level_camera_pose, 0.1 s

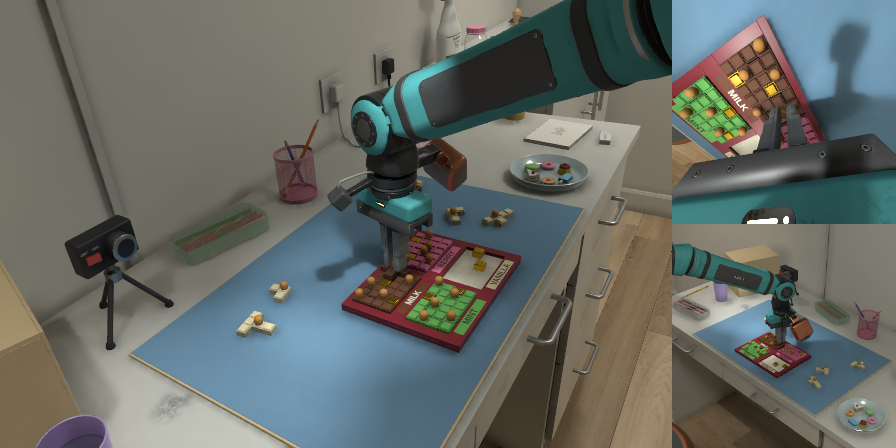R 49 481 711, 0 100 0, -64 0 77, 10. Camera 527, -4 50 87, 100 9 0
R512620428500600500436500577010

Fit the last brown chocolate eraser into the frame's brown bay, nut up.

R512622428500600500436500577000
